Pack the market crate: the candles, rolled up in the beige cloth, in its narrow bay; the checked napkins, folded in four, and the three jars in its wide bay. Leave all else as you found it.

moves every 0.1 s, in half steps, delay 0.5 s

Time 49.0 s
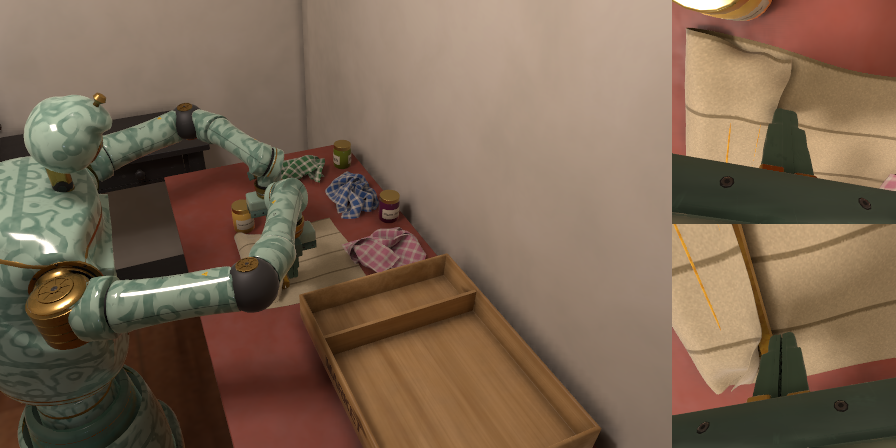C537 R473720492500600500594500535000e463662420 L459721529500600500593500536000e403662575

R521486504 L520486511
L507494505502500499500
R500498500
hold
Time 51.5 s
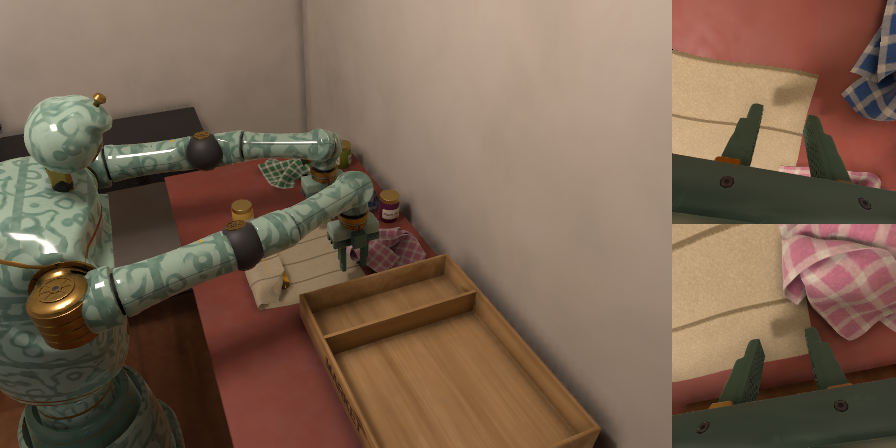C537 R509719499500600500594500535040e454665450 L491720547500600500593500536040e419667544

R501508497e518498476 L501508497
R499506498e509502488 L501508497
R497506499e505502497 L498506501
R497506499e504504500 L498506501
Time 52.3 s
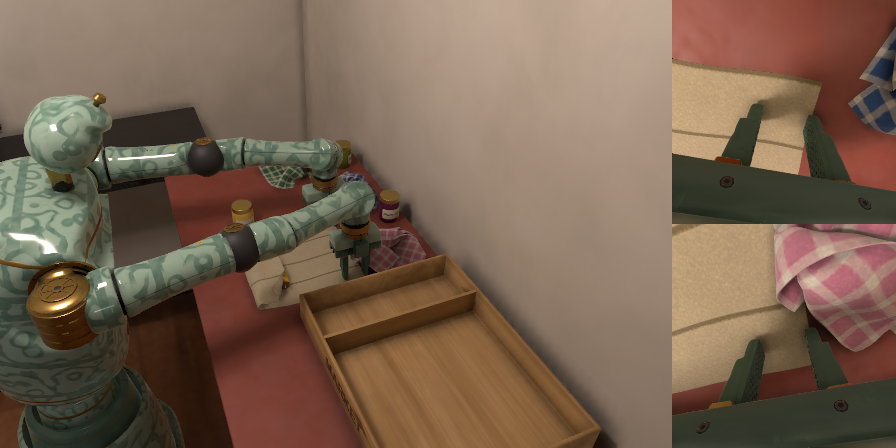C537 R510726498500600500594500535040e452670454 L492727547500600500593500536040e419671543

R497502499 L496502498500500500496
R497502499500500500497 L495502499
R497502499 L495502499500500500497
R496502498500500500497 L495502499
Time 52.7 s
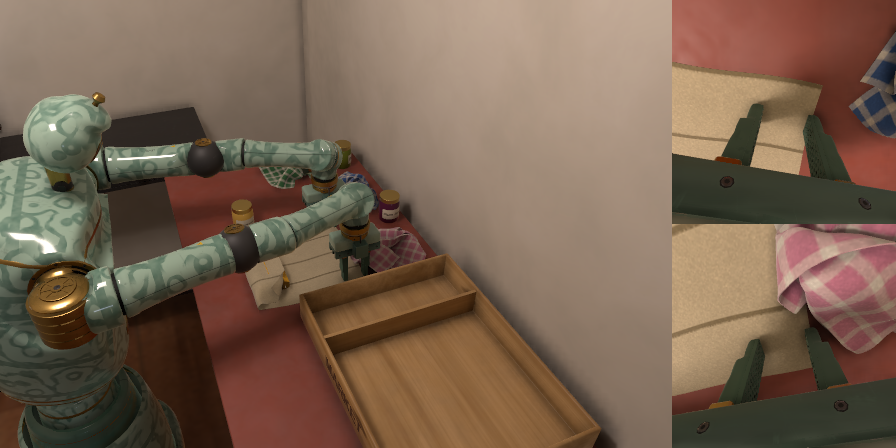C537 R510727498500600500594500535040e452670454 L491727547500600500593500536040e419671542

R495502499 L495502499500500500497
R495502499500500500497
R495502499 L496502498500500500497
R496502498500500500497 L495502499
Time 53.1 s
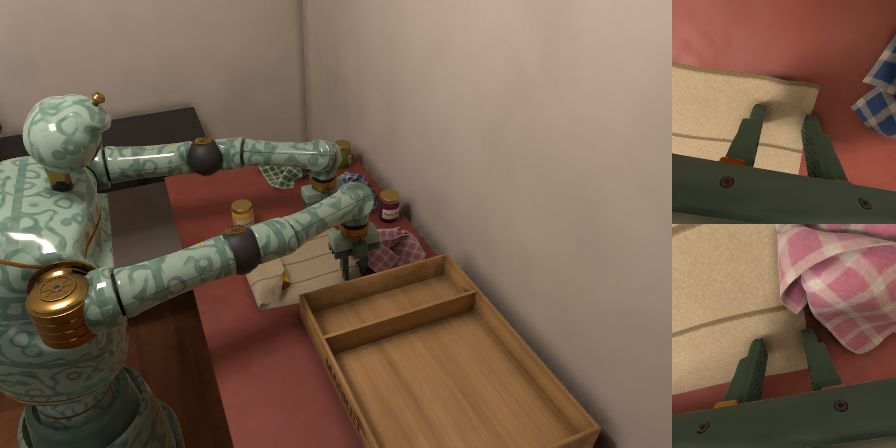C537 R509727498500600500593500536034e453669452 L491727547500600500593500536033e418671546

R496502498 L495502499500500500497
R496502498498500501497 L495502499
R494502497 L495502499500500500497
R494502497500500500497
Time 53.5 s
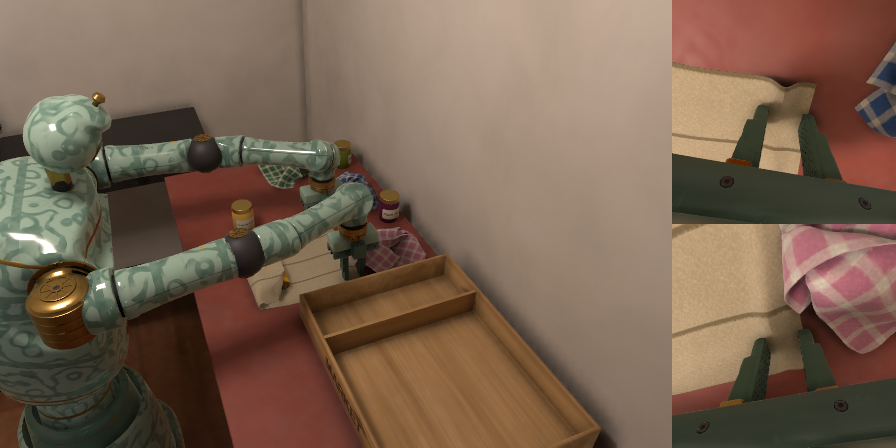C537 R508727498500600500593500536029e455669448 L490727547500600500593500536027e418671548

R494502497 L495502499500500500497
R496502498500500500497
R495502499 L495502499500500500497
R495502499500500500497 L495502499
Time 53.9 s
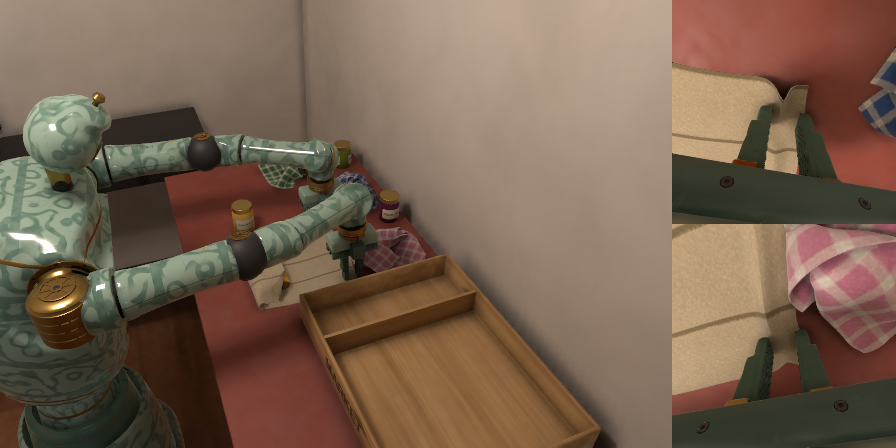C537 R508727498500600500593500536023e456668447 L489727546500600500593500535021e417671551

L496502500500500500497
R496502498500500500497 L496502500
L497502499500500500497
R499502498498500501497 L498502501
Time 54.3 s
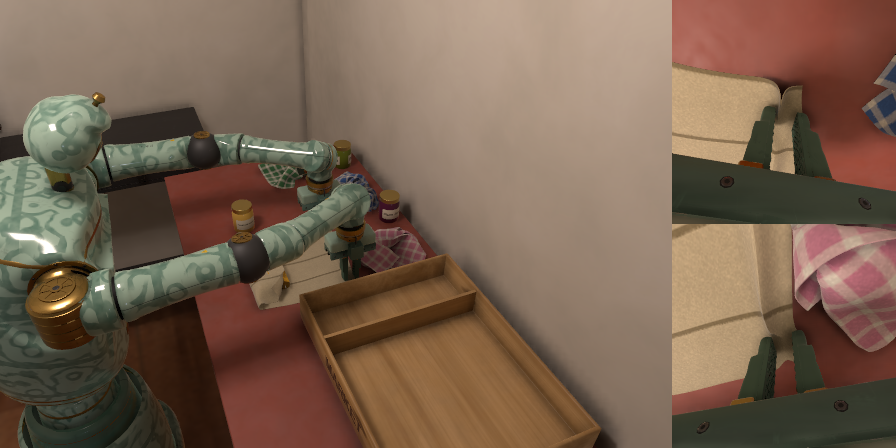C537 R507726497500600500593500536017e457668445 L489727546500600500593500536018e416671552

L498502501500500500497
R500502500500500500497
L500502500501500502497
hold
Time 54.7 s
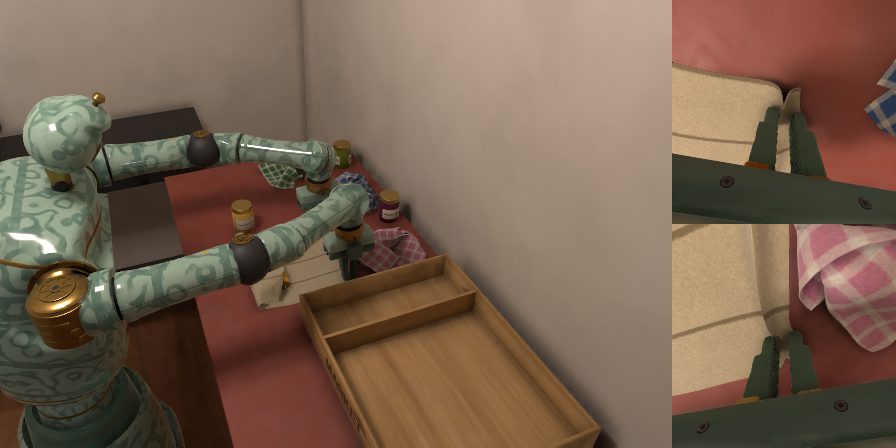C537 R506726497500600500593500536011e458667443 L488727546500600500593500536012e416671554

hold
R500502500500500500497 L498502501500500500504
hold
hold
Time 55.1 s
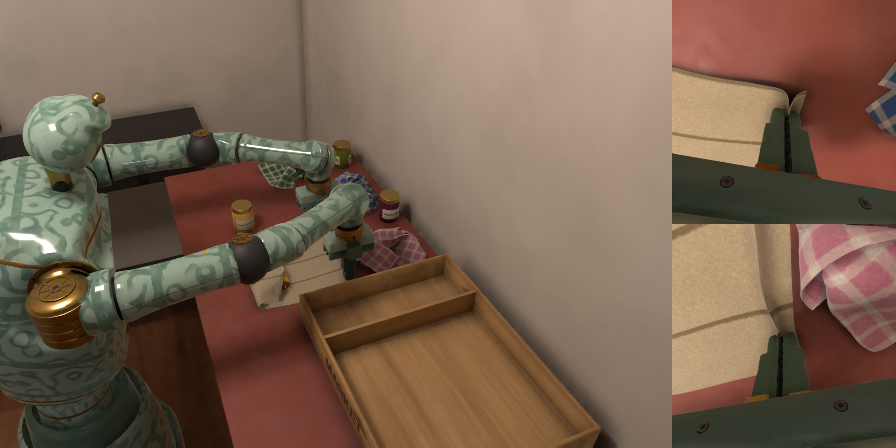C537 R506726497500600500593500536002e458668443 L488727546500600500593500536002e416671554

R499502498500500500504
hold
hold
R491472496 L489470497
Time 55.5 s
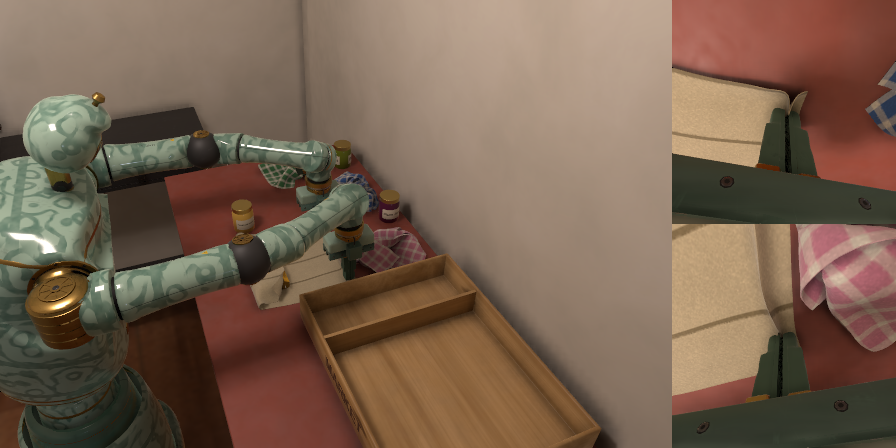C537 R506726497500600500593500536001e458668443 L488727546500600500593500536002e416671553

R482440492 L480440493
R476420491 L474420492
R473420490 L472420491
R467424487 L465422488
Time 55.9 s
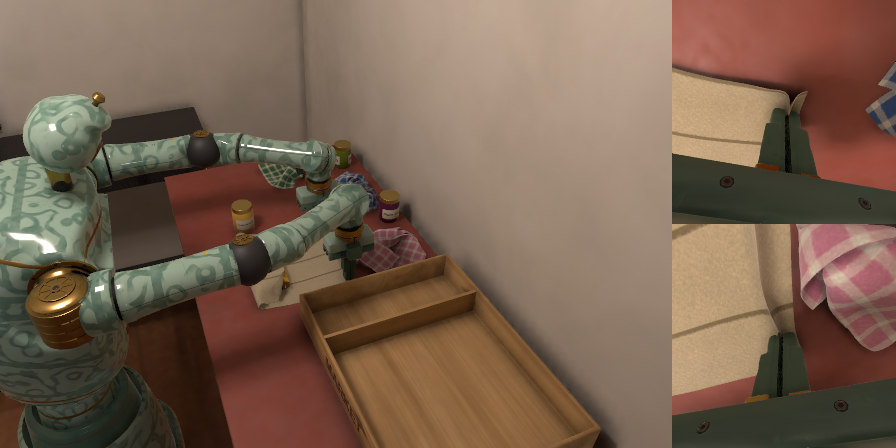C537 R506726497500600500593500535002e458667443 L488727546500600500593500536002e416671553

R458424483 L456422484e474446534
R447430480 L447428480
R441436479 L439434478
R435448476 L432446475
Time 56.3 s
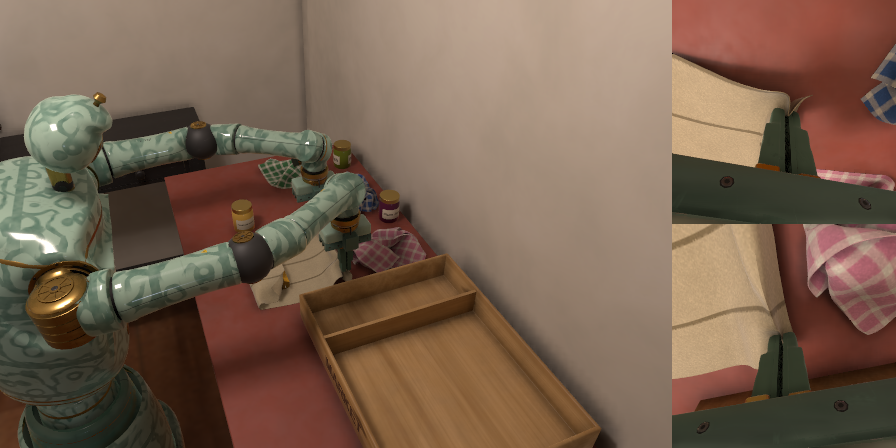C537 R503715496500600500593499536002e460659436 L484716545500600500593499536002e413663560

R429456474 L428456475
R426466472 L424468473
R423478471 L423476471
R423490471 L421488472
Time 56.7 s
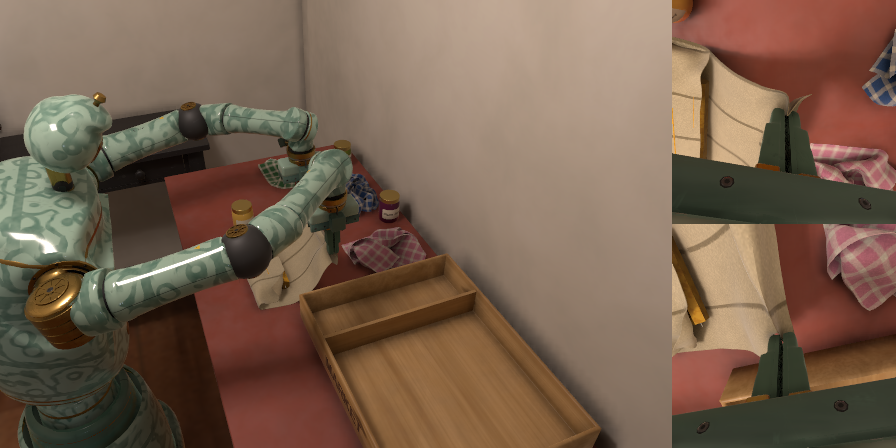C537 R495702493500600500593499536002e460651429 L477703542501600500593499536002e409656566

R424498473 L421498472
R425510474 L424510473
R427520473 L426518472
R432530475501500502500 L431528473
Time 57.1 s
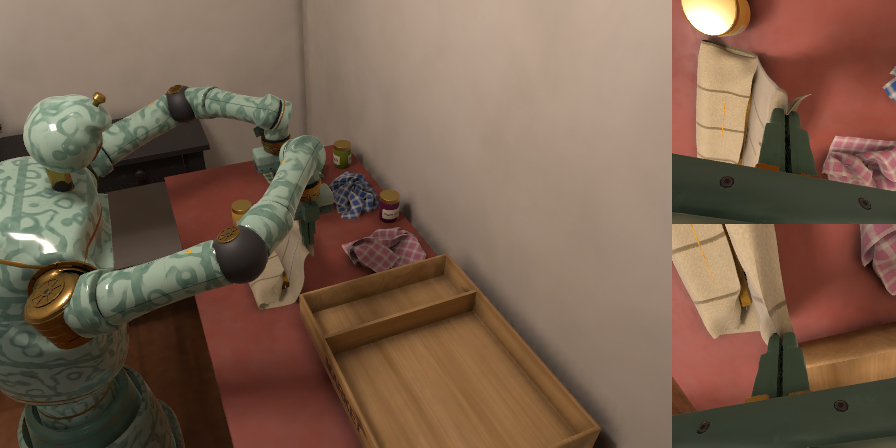C537 R479692487501600500593499536002e460644416 L461693536501600500593499536002e399647575

R437536476 L436536475
R444546479 L443546478
R448552482 L448552482
R457556486 L457556486
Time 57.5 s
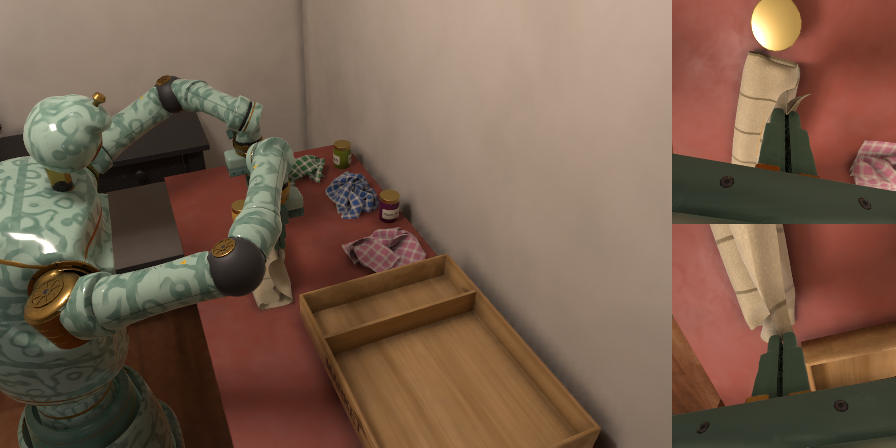C537 R463693482501600500593500536002e460645409 L445694530501600500593499536002e393645581

R465558488 L465558488
R474558492 L474558492
R483552494 L483552494
R491532496 L491530496
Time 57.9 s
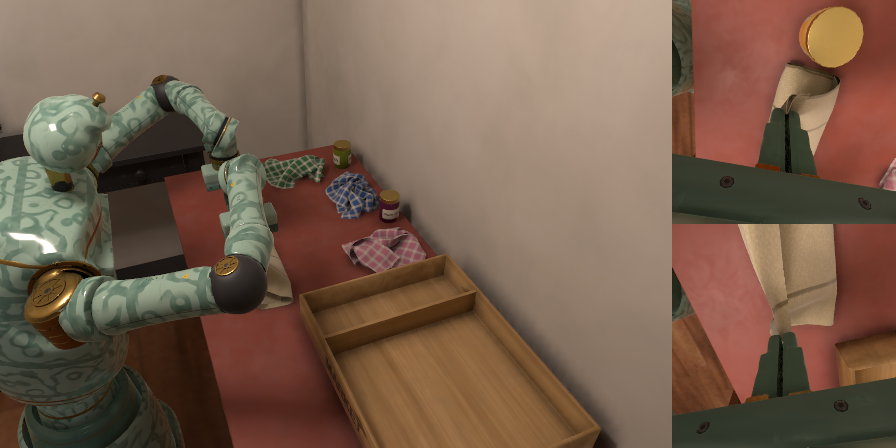C537 R453700477500600500593500536002e461649406 L434700526501600500593499536002e391647583

L496510498
hold
hold
hold
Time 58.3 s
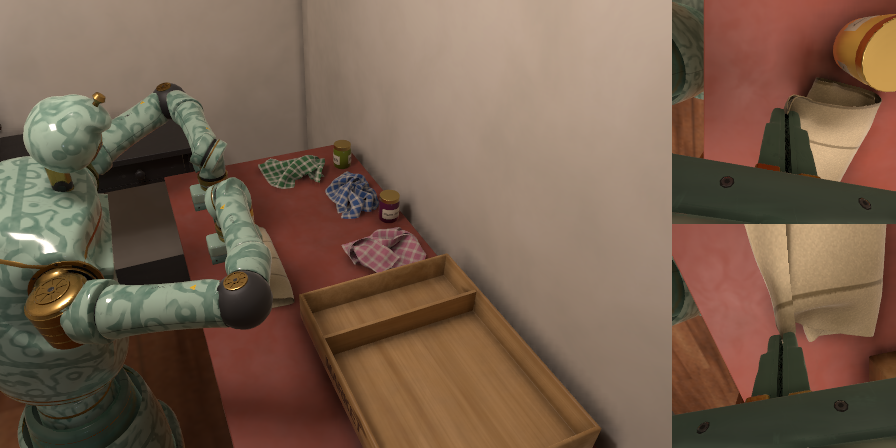C537 R445713475500600500593500536002e463658405 L427714523500600500593500536002e391655586

hold
hold
L501498502
hold
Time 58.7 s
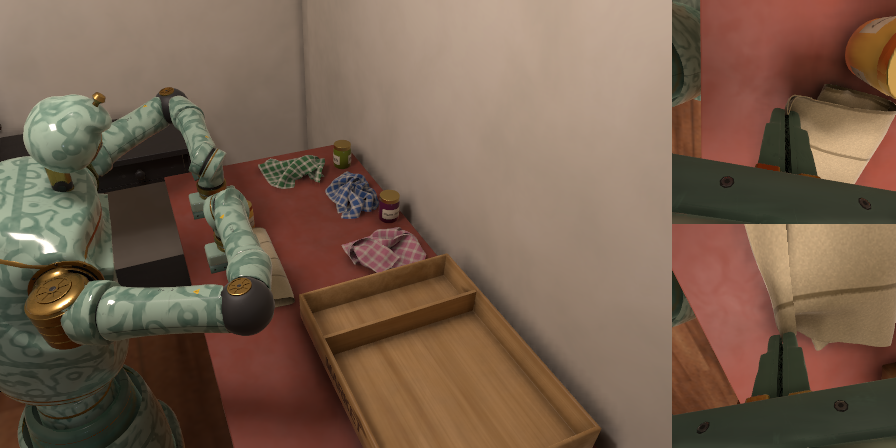C537 R444716475500600500593500536002e463659405 L426717523500600500593500536002e391656586

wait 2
R498512501 L498512501
R500524500 L500524500
R500530500 L500530500
R500528500 L500528500
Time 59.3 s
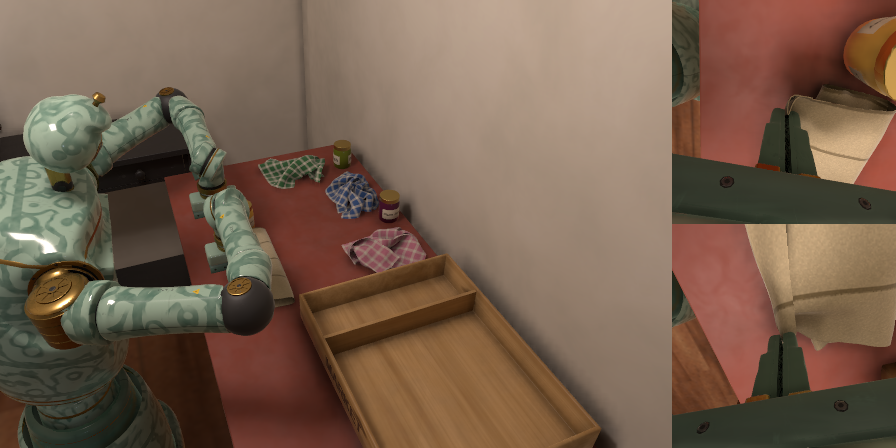C537 R444716475500600500593500536002e463659405 L426717523500600500593500536002e391656586

R500524500 L500524500
R503520501 L503522501
R503518501 L503520501
R503518501 L503518501
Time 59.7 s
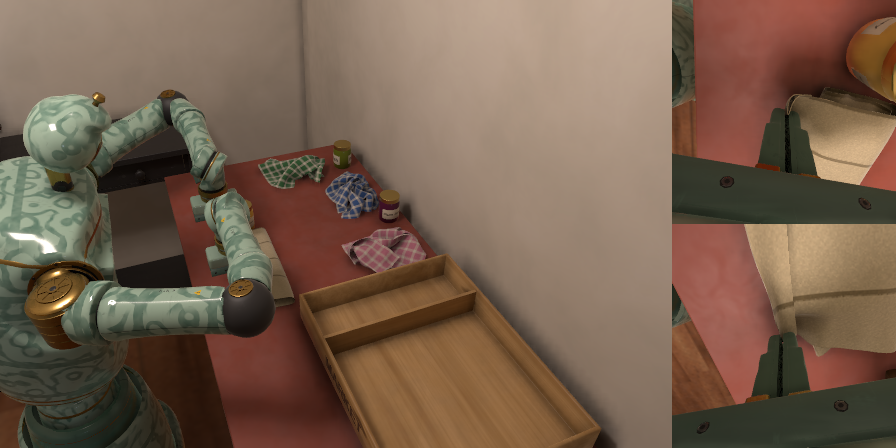C537 R444720475500600500593500536002e463661405 L426721523500600500593500536002e391659586

R503512501 L501510502
hold
L500500500
hold
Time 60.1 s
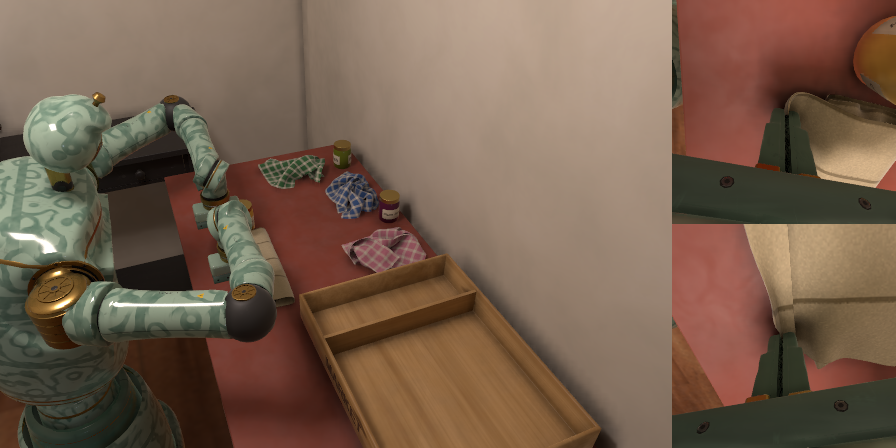C537 R445724475500600500593500535002e464664405 L427725524500600500593500536002e392661586

hold
hold
hold
R495500499500500500524 L495500499500500500524
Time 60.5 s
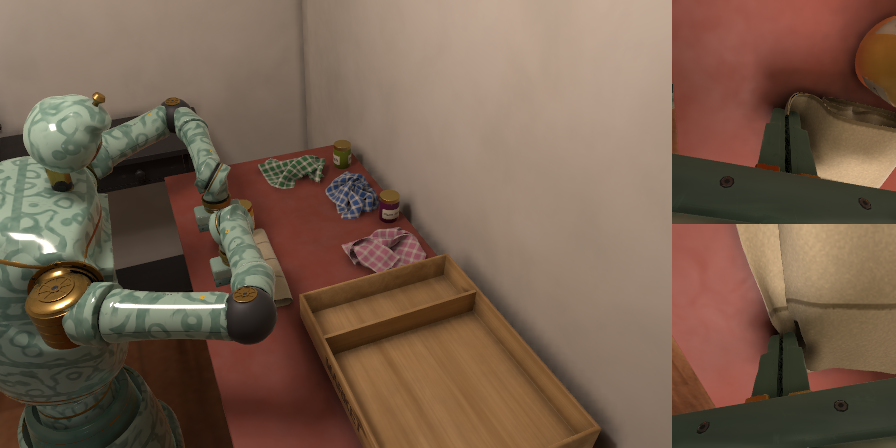C537 R445726475500600500593500535001e464665405 L427727524500600500593500536002e392663586

R491500496 L491500496
R488500495 L489500497
R491500496 L491500496
R491500496 L490500494
R488500495 L488500495
R484500493 L485500495
R482500492 L480500493
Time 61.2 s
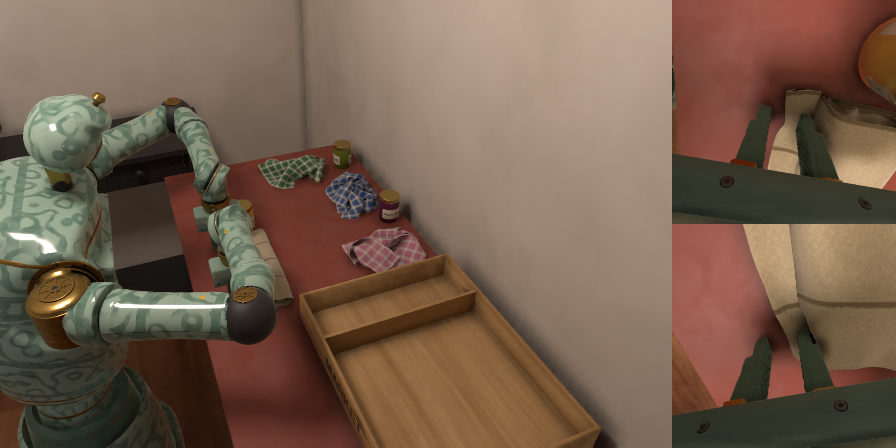C537 R444726475500600500593500536026e464665405 L426727523500600500593500536026e392663586

R479500492 L479500492
R479500492 L479500492
R479500492 L479500492
R480500493 L479500492
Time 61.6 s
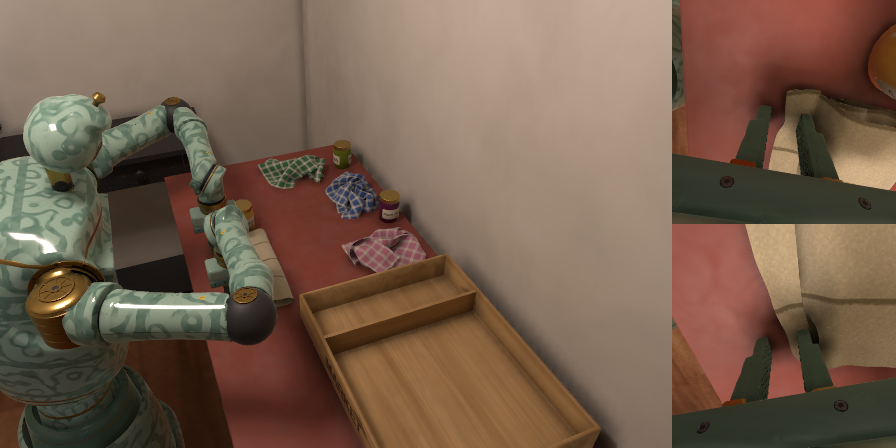C537 R442726474500600500593500535026e464665405 L424727523500600500593500536026e392663586

R479500492 L479500492
R480500493 L480500493
R488500495 L488500495
R495500499 L495500499
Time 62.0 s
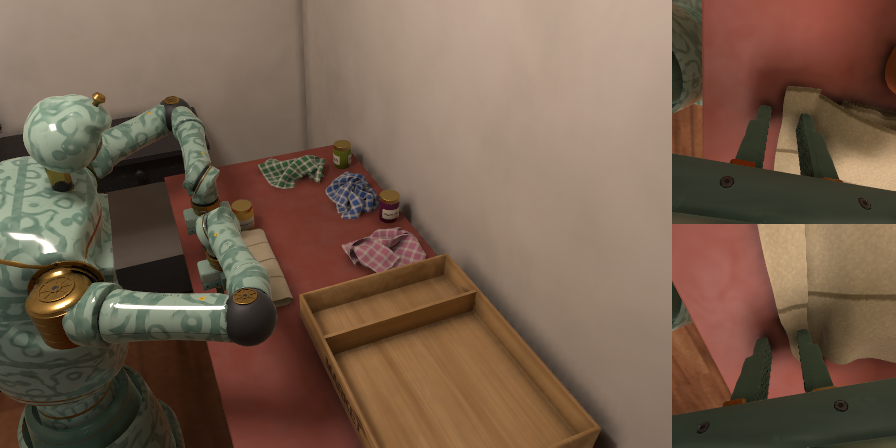C537 R438726472500600500594500535026e464666405 L420727521500600500593500536026e392662586

hold
hold
hold
R497464499 L496462498
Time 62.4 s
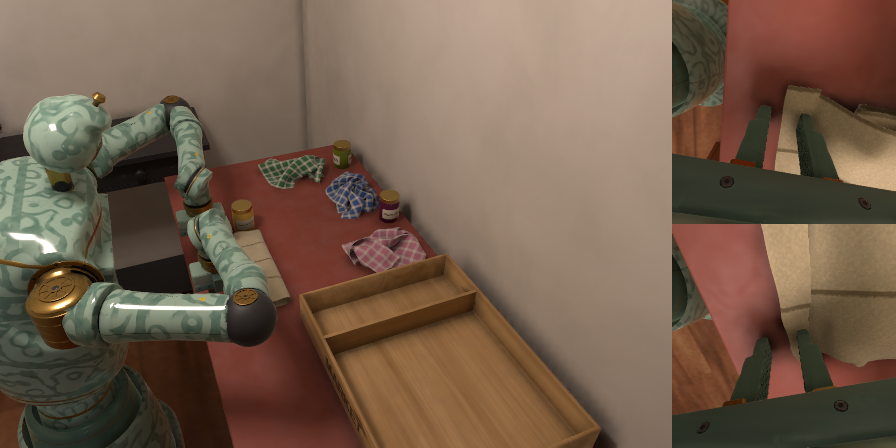C537 R434726471500600500593500535026e464666405 L416727520500600500593500536026e391662586

R497432499 L492428502500498500500
R502424503 L484422523500486500500
R511442507 L475440549498472501500
R517450513 L474450566498466501500
R519452512 L473452569501464502500
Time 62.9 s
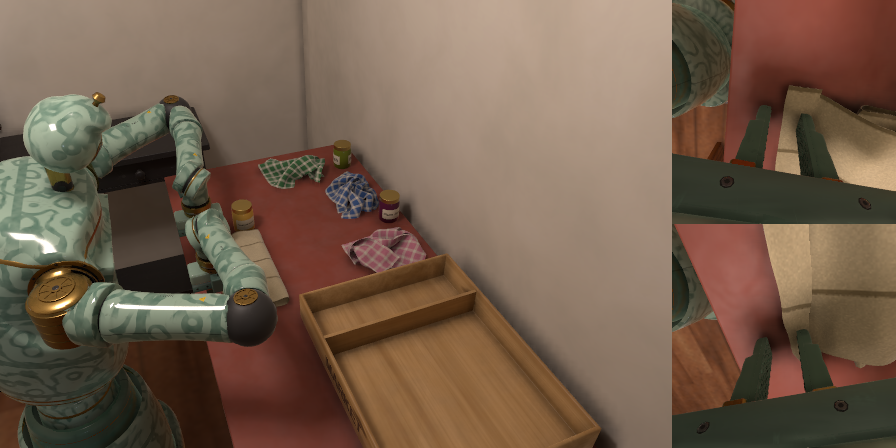C537 R434726471500600499593500535026e464665405 L416727520500600500593500536026e391660586

R516452511 L472450567501462502500
R518452510 L472450567501462502500
R518452510 L473452569501464502500
R516454511 L476454565503466501500
